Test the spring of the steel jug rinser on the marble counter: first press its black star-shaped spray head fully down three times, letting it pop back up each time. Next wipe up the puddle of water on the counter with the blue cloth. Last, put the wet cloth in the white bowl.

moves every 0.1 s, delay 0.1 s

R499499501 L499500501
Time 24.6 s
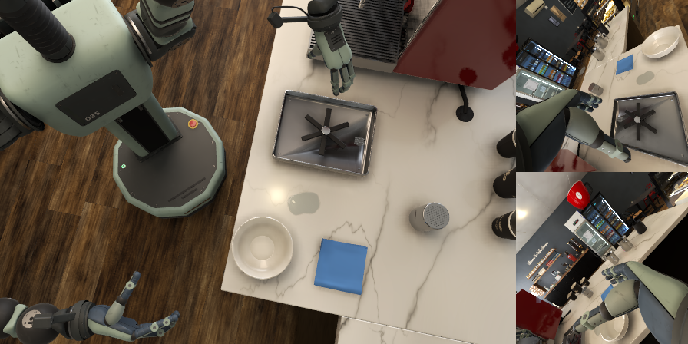C577 R457671231575495566566519427081t513490603i518589604m503590605r489590602e350644252 L538681344499600501445499583080t513510603i518411604m503411605r489410602e471612348

Lt506497501i500497499m500499500
Lt531478501i501492497m500492499r500497499
Lt549452489i503479488m500481496r499490496
Lt544430472i504473481m500470487r497477487
Lt511424460i504477481m500471483r496474483
Lt490444468i502486486m500484489r497483488
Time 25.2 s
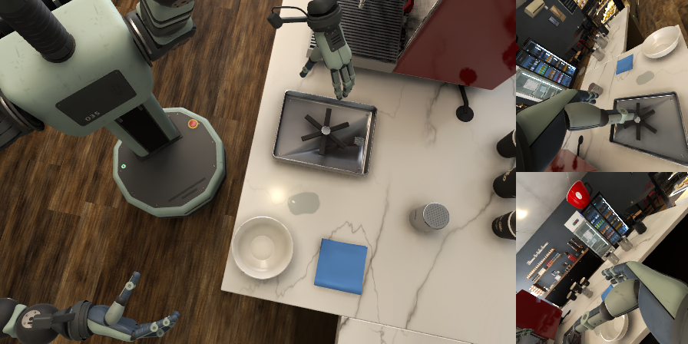C577 R456671231575495566565519427081t513490603i518589604m503590605r489590602e349644252 L538681344499600501445499583065t561471596i520393595m503392601r488400598e471612348

Lt483469482i501497497m500492493r498492493
Lt489489494i499501501r499496497
Lt495504504i494520516m500515510r500507506
Lt493517510i492549523m500561514r502541517
Lt485529510i494568517m501585486r505576500
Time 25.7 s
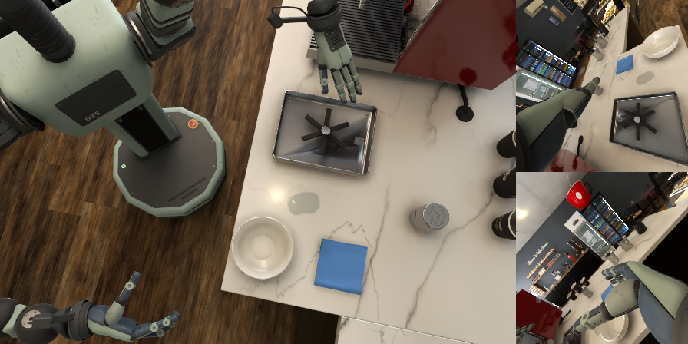C577 R456671231575495566565519427081t513490603i518589604m503590605r489590602e349644252 L538681344499600501445499583021t550416565i520386589m503377591r485381586e471612348

Lt475537502i497555507m502570463r506574467
Lt477532495m502533460r504545455
Lt484521494i501515497r502513467
Lt492510497i501507498
Lt496503498m500500498
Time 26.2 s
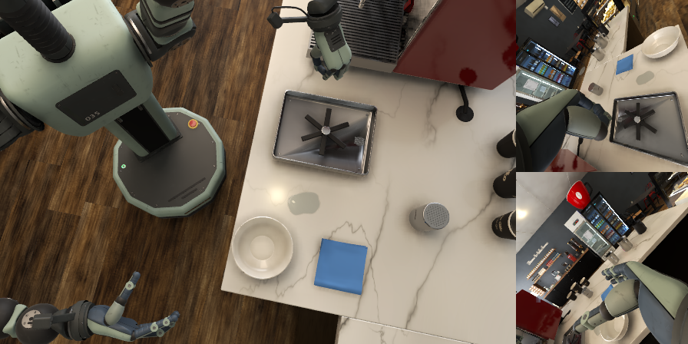C577 R457671231575495566565519427081t513490603i518589604m503590605r489590602e350644252 L538681344499600501445499583000t523458570i514454606m505464564r491466559e471612348

L500502500498498500500t498502499i500503499
L501507499496495500500i500501500
L503513499493492500500t499501499
L504518498491490499500
L504521497489488499500t498500499
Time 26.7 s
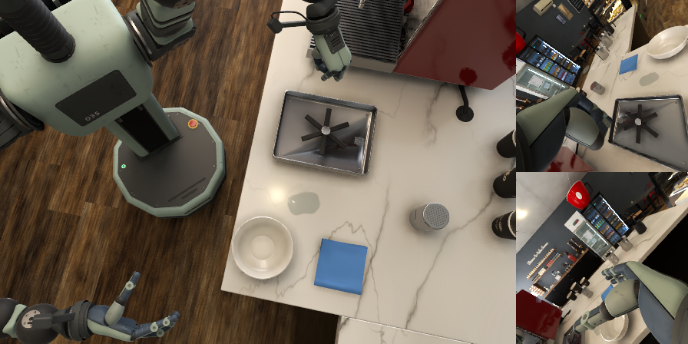C577 R456671231575495566566519427081t513490603i518589604m503590605r489590602e350644252 L538684344500600495439504579000t519463568i514460605m505463562r492466556e472612348

L504522496488487500500t499500500
L504522495488486500500t499500500
L505522496488486500500
L504523496488487499500
L504524496488487499500
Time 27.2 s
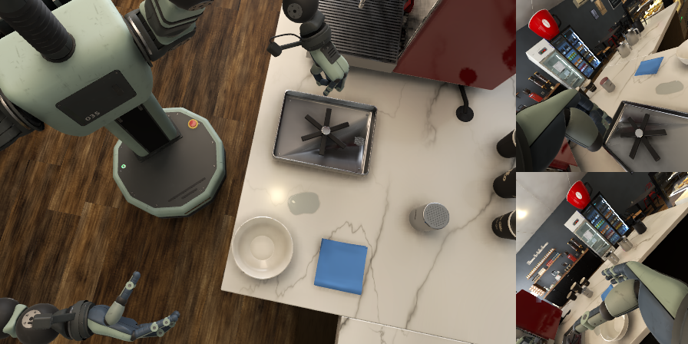C577 R457671231575495566566519427081t513490603i518589604m503590605r489590602e350644252 L541696340504597475422519560000t518463567i515459605m505463562r492466556e478615349

L504525496489486500500e524513499
L504525496488486500500e526515499
L504524495488487499500
L504524496488487499500
L503523497488487499500e530517512
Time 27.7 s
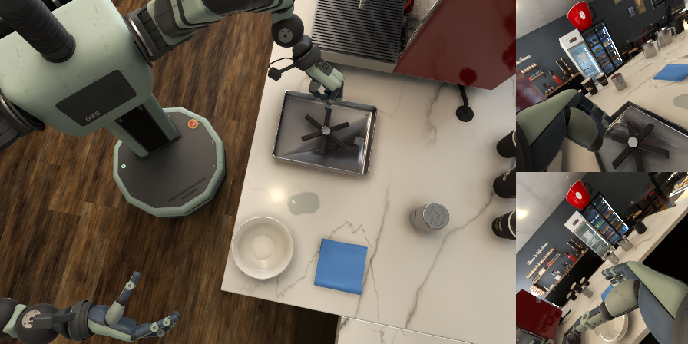C577 R457671231575495566565519427081t513490603i518589604m503590605r489590602e350644252 L544709337513589457411530533000t518463567i515459605m505463562r492466556e491621350

L503523498488486500500e530518520
L503523497488486500500e532521524
L502522497489487499500e534528530
L502521498489487499500e534534541
L501520499489487500500e533545554
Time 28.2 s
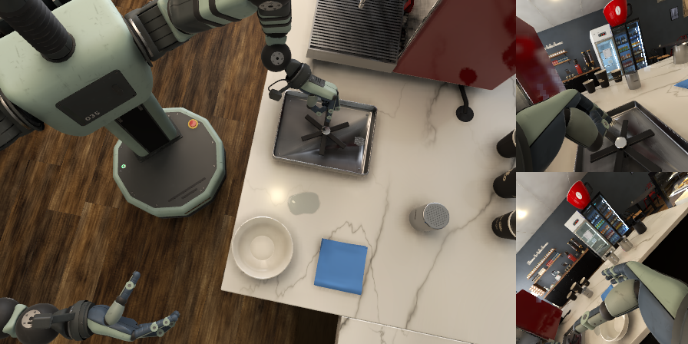C577 R457671231575495566566519427081t513490603i518589604m503590605r489590602e350644252 L546720334525579445406534506000t518463567i515459605m505463562r492466556e509632363

L500517499491490500500e528550555
L500512501494493500500e518549547
L500506501496495499500e511536531
L499502501e504517512
Le500503502
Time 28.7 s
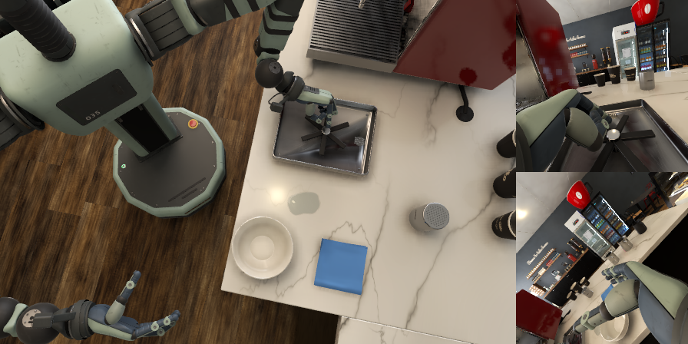C577 R457671231575496566566519427081t513490603i518589604m503590605r489590602e350644252 L547729333536570439407533483000t518463567i515459605m505463562r492466556e521655387

Le500499500
Le501499499
Le502500499
hold
L499505501e502509507
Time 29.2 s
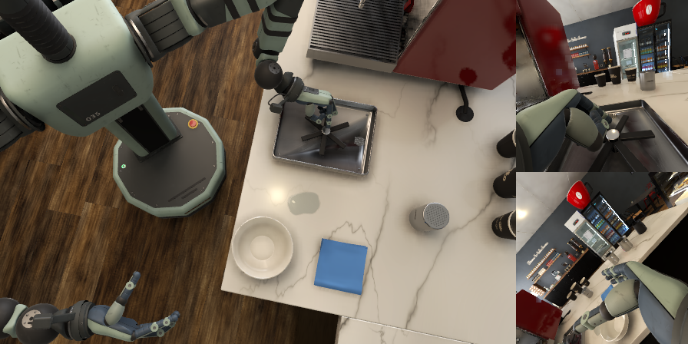C577 R457671231575495566566519427081t513490603i518589604m503590605r489590602e349644252 L547729333537569438408534482000t518463567i515459605m505463562r492466556e521656388

L499513500500500500500e503524520
L499518500e501537531
L500518501e497542536
L499517502e493543535
L499518502e488542533
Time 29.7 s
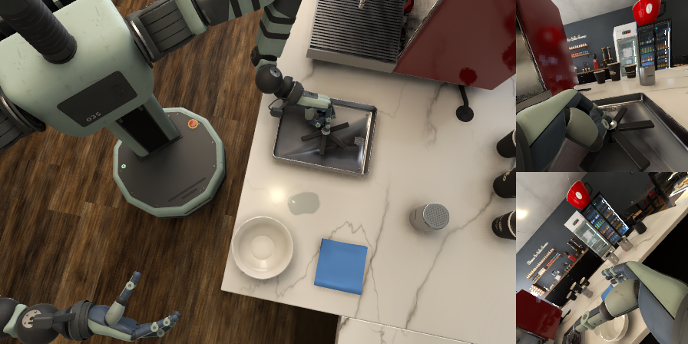C577 R457671231575495566566519427081t513490603i518589604m503590605r489590602e349645252 L548735332537569438408534482000t518463567i515460605m505463562r492466556e521670400

L500517502e489531523
hold
L502510502i500503499
L502501501
L502493501i500504499
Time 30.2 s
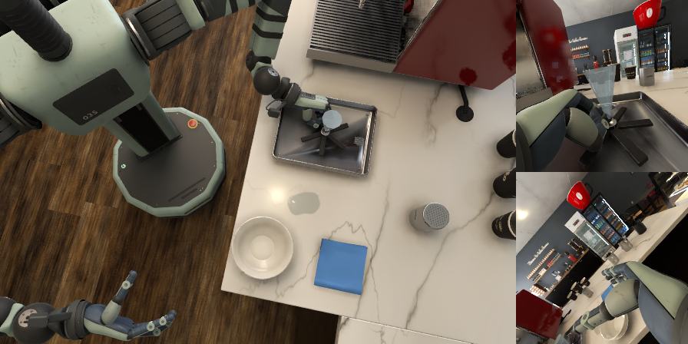C577 R455671231575495566566519427081t513490603i518589604m503590605r489590602e350645252 L547737332538567437408535482000t518463567i515457606m505463562r492466556e519679407

L501487501i500504499
L499489501i499502499
L498493501i499500500
L497503501
L498514501i500498501
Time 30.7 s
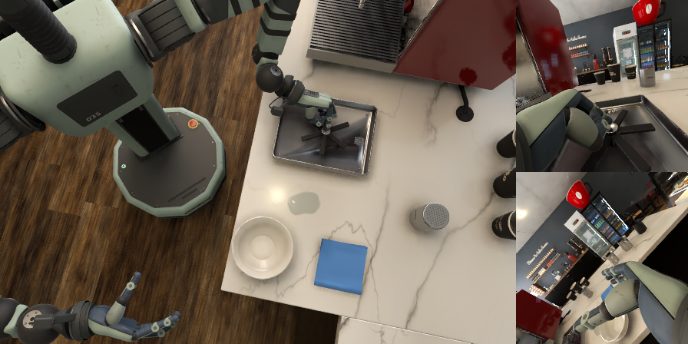C577 R457671231575495566565520427081t513490603i518589604m503590605r489590602e349644252 L548733332537569438408534482000t518463567i515462604m505463562r492466556e521665398

L499519502
R500499501 L499519502
L500517502
hold
L503510502
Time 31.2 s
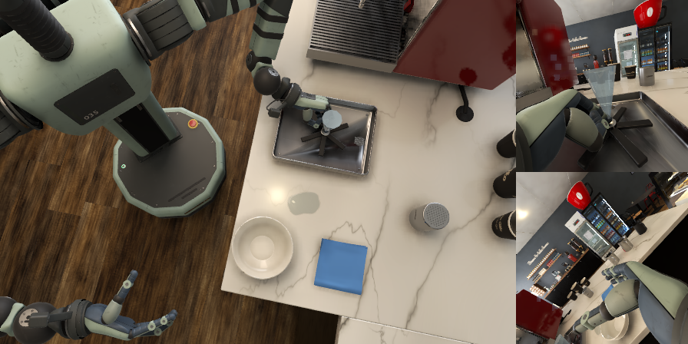C577 R455671231575495566566519427081t513490603i518589604m503590605r489590602e350644252 L547737332538567436408535481000t518463567i515458605m505463562r492466556e518681408

L503501501i499502499e509472481
L503493501i499503499e507464480
L501487501e503464484
L499489502e501474489
L498493502e501487495
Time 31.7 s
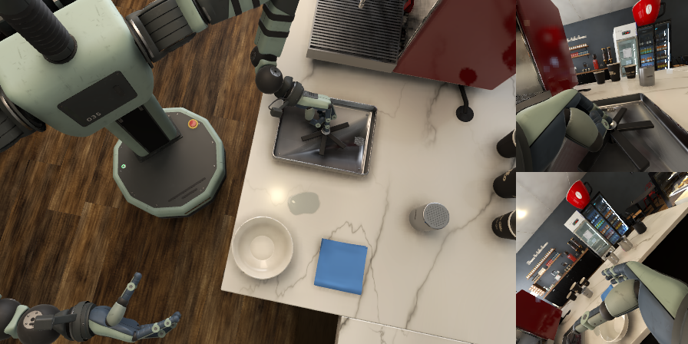C577 R457671230575495566566520427081t513490603i518589604m503590605r489590602e350645252 L548734332537569438408534483000t518463567i515461604m505463562r492466556e521668401

L498503502i500499500e501508505
L499514501e499530516
L499519501e496540522
L499519502i500499500e492539522
L500516502e492528517
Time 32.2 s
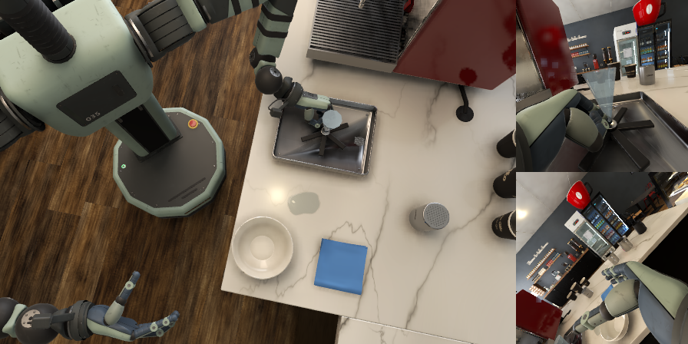C577 R456671231575495566566519427081t513490603i518589604m503590605r489590602e349645252 L548737332537569438408534482000t518463568i515461604m505463562r492466556e520675405

L500516502
Li499500500
Li499500500
hold
L502506501
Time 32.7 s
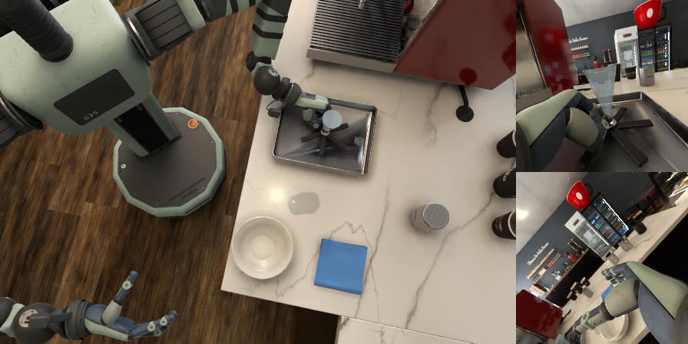C577 R455671231575495566566519427081t513490603i518589604m503590605r489590602e350645252 L547737332539567436408535481000t518463567i515459605m505463562r492466556e518681408

L502490501e511451471
L502478496502501503500e505424456
R500499501 L501475488500503503500i499500500e494418452
L499477484499504502500e485425455
L499481482499503503500i500499500
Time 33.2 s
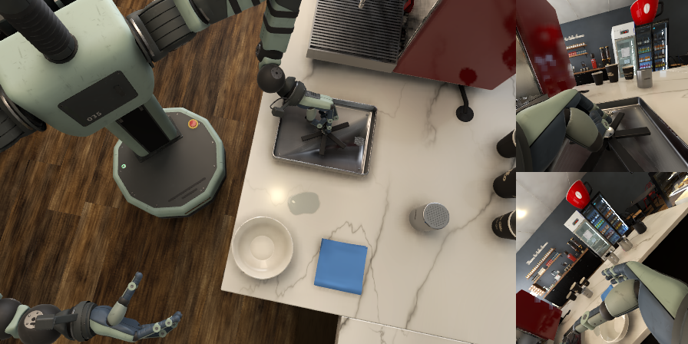C577 R458671231575496566565520427081t513490603i518589604m503590605r489590602e350645252 L548731329534570437407532485000t518463567i514460604m505463562r492466556e520655393

L500488475499504504500e479456460
L503494469500504504500e486474462
R501501500 L504500462500505505500e494489467
L506501455499506506500i500499500e499498470
L505501450499507506500e501504471
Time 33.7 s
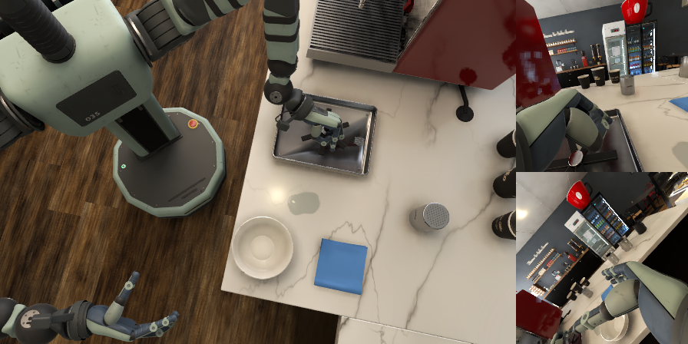C577 R456671231575495566565519427081t513490603i518589604m503590605r489590602e349644252 L549725314525571434404526492000t518463567i515461604m505463562r492466556e511635373

L504501449499507506500i500499500
R498499502 L504501448499507506500i500499500
L505500448499507506500i499498501
L505501448499507505500
L505501448499507505500i500499501
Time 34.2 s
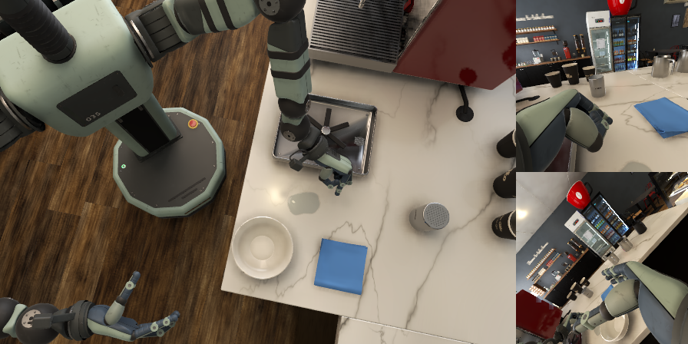C577 R457671231575495566565519427081t513490603i518589604m503590605r489590602e349644252 L552726285508572431401515504000t518463568i515462604m505463562r492466556e512638358

L505503448499507506500i500499500
L505506450499507506500i500499500
L504510453499507505500
L504514458499507504500
L503516464498506504500
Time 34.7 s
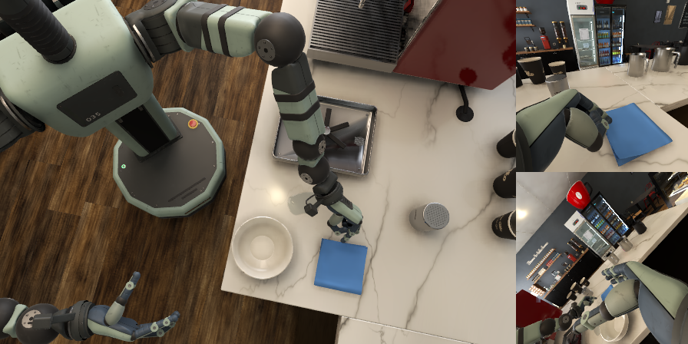C577 R457671231575495566565519427081t513490603i518589604m503590605r489590602e349644252 L554729260493571430401506515000t518463567i515461604m505463562r492466556e511648342

L502516472499504504500
L502512483499503502500
L500505493
L500500500
hold
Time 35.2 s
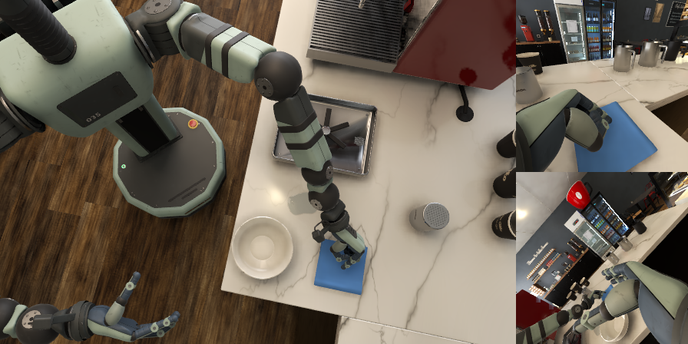C577 R457671231575495566565519427081t513490603i518589604m503590605r489590602e349644252 L555737244483569430403500524000t518463567i515460604m505463562r492466556e511661333

hold
hold
hold
hold
L500499502
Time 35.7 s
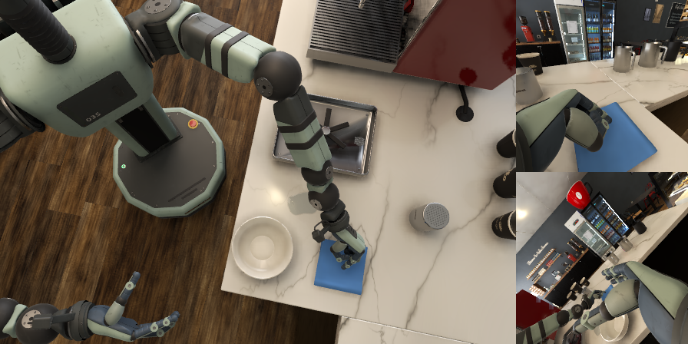C577 R457671231575495566565519427081t513490603i518589604m503590605r489590602e349644252 L555736244483569429403500524000t518463567i515460604m505463562r492466556e511661333

hold
hold
hold
Lt500500501
Lt499501513i498488503
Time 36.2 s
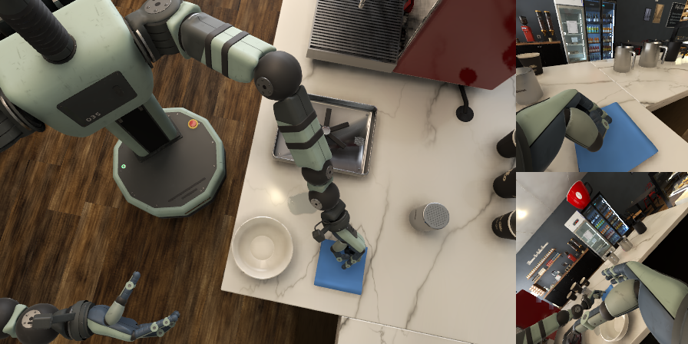C577 R457671231575495566566519427081t513490603i518589604m503590605r489590602e349644252 L555736244483569429403500524000t518463567i515460604m505463562r492466556e511661333

Lt498514531i498470504
Lt496538535i498460501
Lt496543524i500463497
Lt497535508i500477496
Lt499518499
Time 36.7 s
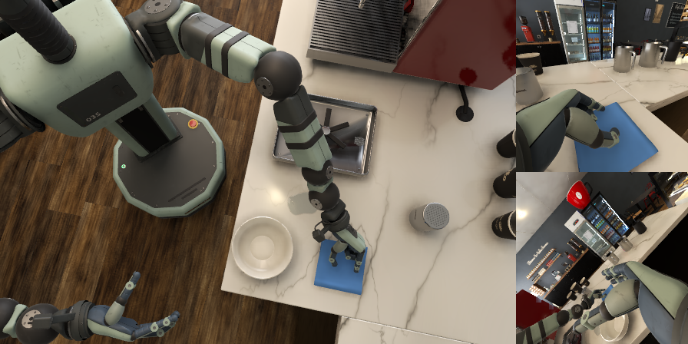C577 R457671231575495566566519427081t513490603i518589604m503590605r489590602e349644252 L555736244483569429403500524036t514492605i512423607m505463562r492466556e511661333

Lt500508498
hold
Li500498499
hold
hold
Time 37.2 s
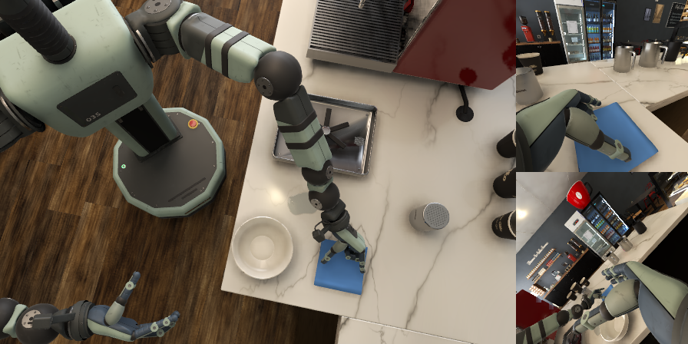C577 R457671231575495566566519427081t513490603i518589604m503590605r489590602e349644252 L555736244483569429403500524059t513510603i513413605m505463562r492466556e511661333

hold
hold
hold
hold
hold
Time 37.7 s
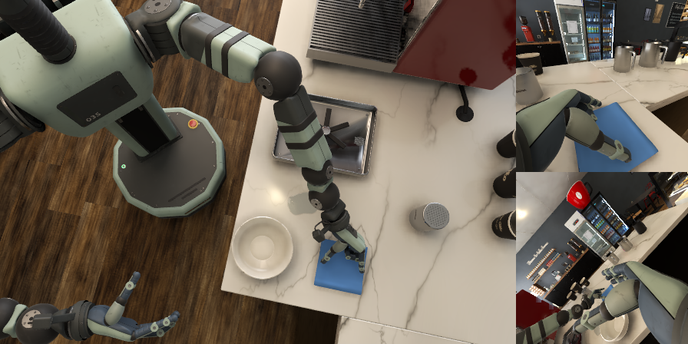C577 R457671231575495566566519427081t513490603i518589604m503590605r489590602e349644252 L555736244483569429403500524059t513511603i513415605m505463562r492466556e511661333

hold
hold
hold
hold
hold
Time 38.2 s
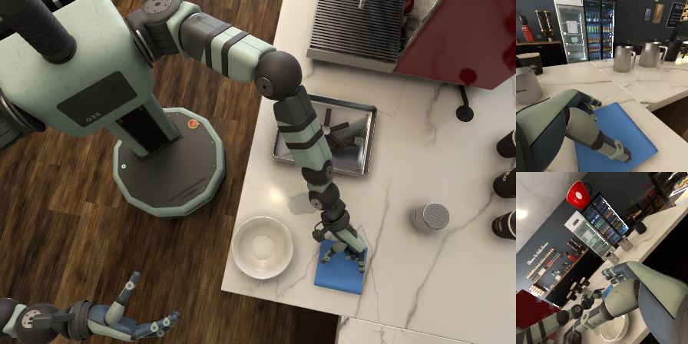C577 R457671231575495566566519427081t513490603i518589604m503590605r489590602e349644252 L555736244483569429403500524059t513511603i513415605m505463562r492466556e511661333

hold
hold
hold
hold
hold
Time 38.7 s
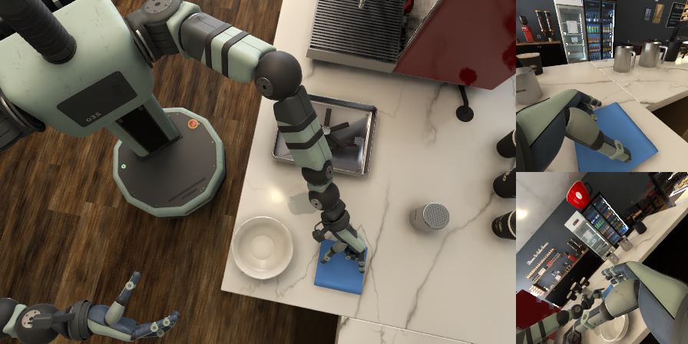C577 R457671231575495566566519427081t513490603i518589604m503590605r489590602e349644252 L555736244483569429403500524059t513511603i513414605m505463562r492466556e511661333

hold
L499500501t500497501i500499500
L499507501t500498501i500498500
L499515501
L499517501
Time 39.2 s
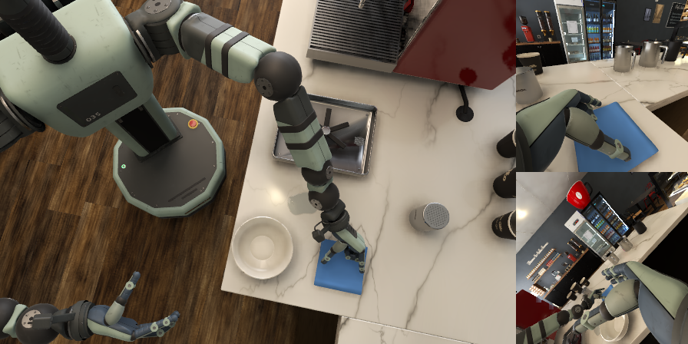C577 R457671231575495566566519427081t513490603i518589604m503590605r489590602e349644252 L555738244483569429403500524057t513509604i513414605m505463562r492466556e511661333

L499513501
L499508501
L499504502
L494503508t499500500
L489503516i499498499
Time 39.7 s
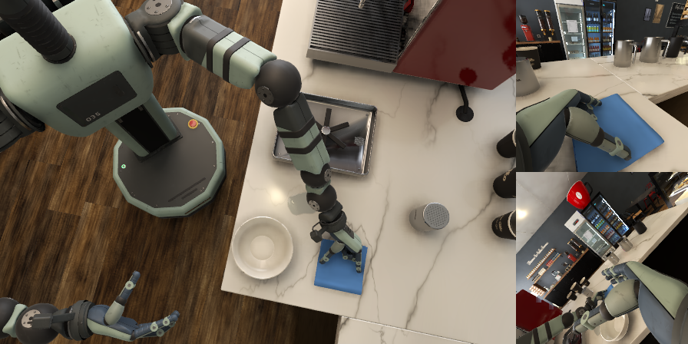C577 R456671231575495566566519427081t513490603i518589604m503590605r489590602e349644252 L555743244483568429403501524057t514509604i513414605m505463562r492466556e512666332

L484503524t497501499i499498499
L481503531
L479503533501500501500t495502499i498498499
L478503534i498497499
L478503533
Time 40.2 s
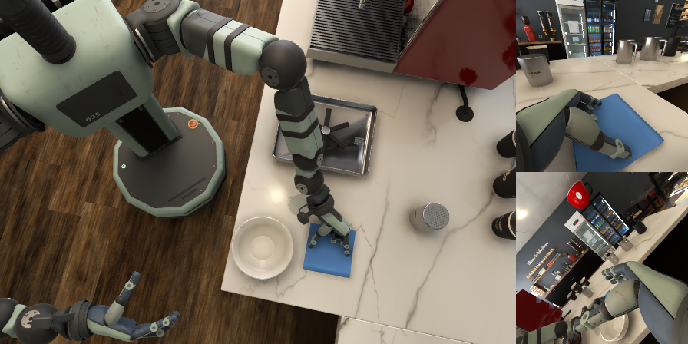C577 R456671231575495566566519427081t513490603i518589604m503590605r489590602e349644252 L547743256483568429403501524057t515509604i514413605m505463562r492466556e514658339

L478503533
L478503533t495502499i498499499r500501500
L478503534
L478503534t494503499
L479503534i498500500
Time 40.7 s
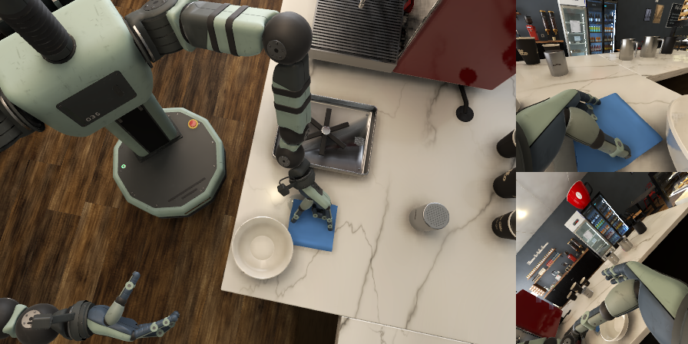C577 R456671231575495566566519427081t513490603i518589604m503590605r489590602e349644252 L536743272483568429403500524058t514508604i513411604m505463562r492467556e516651348

L482503531
L487503527t494503498i498501500
L497503521501500500500r500499500
L508503515t494504498
L514503509t494503498i498501500
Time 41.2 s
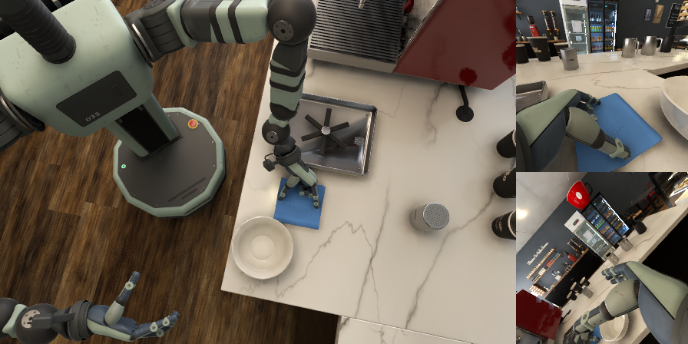C577 R456671231575495566566519427081t513490603i518589604m503590605r489590602e349644252 L529743286483568429403500524058t513509604i513412604m505463562r492467556e518649356

L517503504
L518502499t494499499
L517503495t495497500i497497499
L511503490t495495500i498495498
L503503487t496494501i498495498
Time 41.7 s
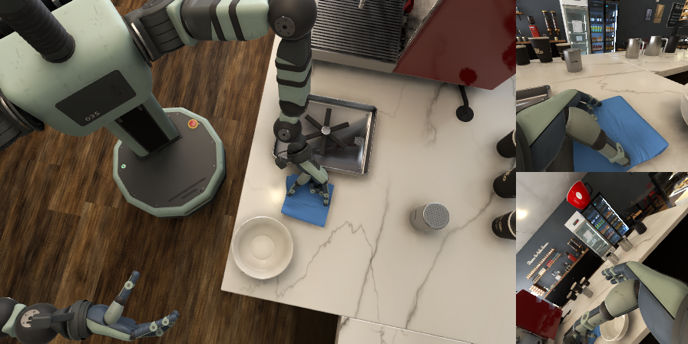C577 R456671231575495566566519427081t513490603i518589604m503590605r489590602e350644252 L537743286483568429403500524061t510513601i513416605m505463562r492466556e518650358

L493502488t497492502i499496498
L484502492t497491502
L479502498t498492502i500501500
L477502504t499494501i501503501
L479502511t498498500i501506502
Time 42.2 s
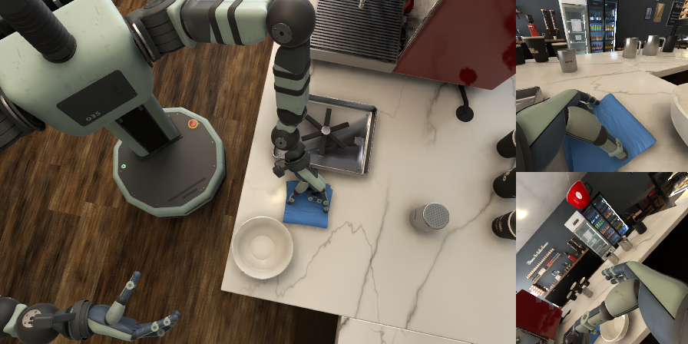C577 R457671231575495566565519427081t513490603i518589604m503590605r489590602e349644252 L533743282482569430403499524056t511506603i511410603m505463562r492466556e517649354

L483502516t497501499i501507503
L496501518t498503498i501508502
L509501517t497502499i500507502
L519501511i499506501
L524501503t499500500
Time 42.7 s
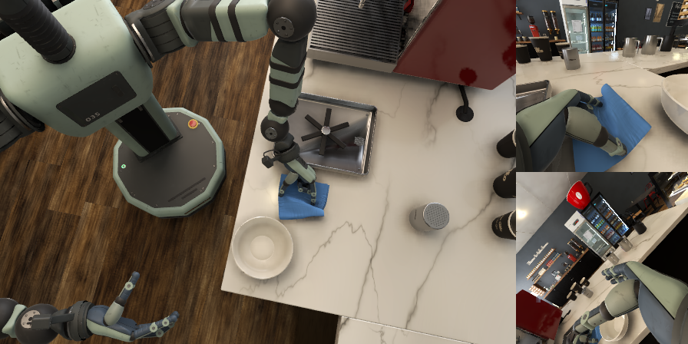C577 R456671231575495566565519427081t513490603i518589604m503590605r489590602e349644252 L529743288483569429403500524050t511504603i514419606m505463562r492466556e518649358

L526501496t497499500i499501500
L525501491
L516501485t499499499i499497499
L504501481
L489501483t501498500i499497499
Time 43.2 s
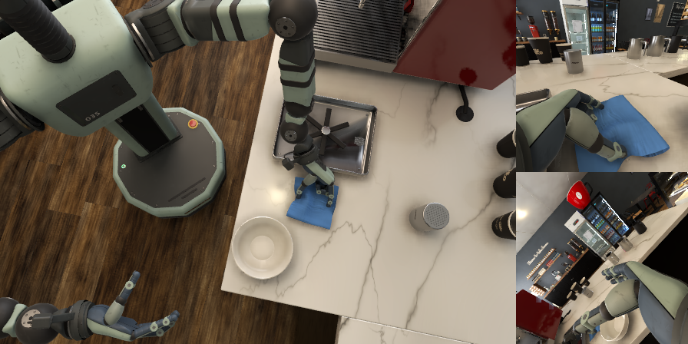C577 R457671231575495566566519427081t513490603i518589604m503590605r489590602e349644252 L540743285483569429403500524049t510505603i513424607m505463562r492466556e518650357

L478501489t501499501
L471501498t502499501
L469501506t501496503i499504502
L472501515t501490502i500507501
L480501522t500487501i500510500
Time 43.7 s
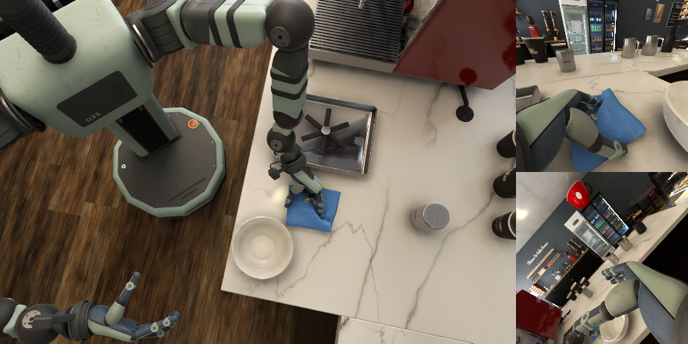C577 R457671231575495566565519427081t513490603i518589604m503590605r489590602e349644252 L531743281483569429403500523050t513503604i513418605m505463562r492466556e516649353

L497502523t500491499
L515502519t499493499i499508499
L527501509t499493499i499508499
L532501500t499491500i499509500
L530501490t499490500i499509500
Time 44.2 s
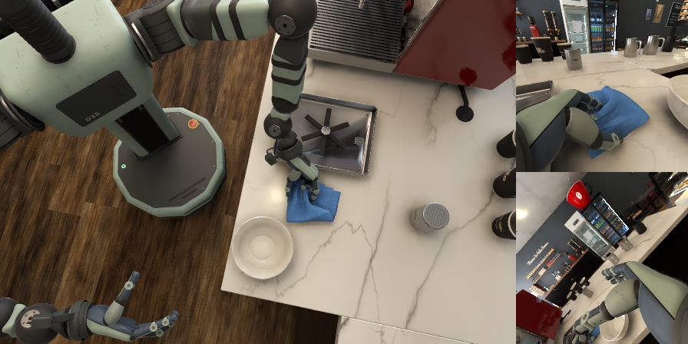C577 R456671231575495566566519427081t513490603i518589604m503590605r489590602e349644252 L532743289483569429403500524028t514489604i514433605m505463562r492466556e518649359

L523501484t499490500i499509500
L507502481t499492500i499503501
L489502482t499496500i499501501
L478502488t499500500
L474502494t501486496i502515495m500500499r500500499
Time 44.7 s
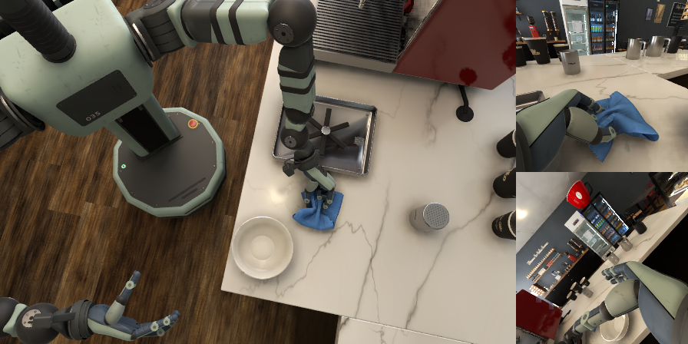C577 R457671231575495566566519427081t513490603i518589604m503590605r489590602e350644252 L539743281483569429403500523011t513478605i513444606m505464562r492466556e517650354

L480502498t503472489i505530487m500500497r500500497
R499499501 Lt503473489i505529487
Lt501486494i502514494m500500497
Lt500492497i501508498m500500497r500500498
Lt500495499i501504499r500500498
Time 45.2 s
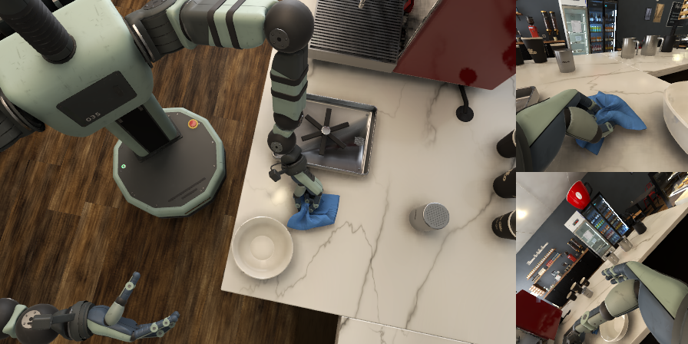C577 R457671231575495566565519427081t513490603i518589604m503590605r489590602e349644252 L532743279483569430403500524000t514469602i514454603m505463559r492466553e516649352

L498501500t500497500i500502500m500500497r500500498
Lt500498500i500501500r500500498
Lt500499500i500500501m500500498r500500498
L499501501t499500500i500499501r500499499
Lt500501500m500500501
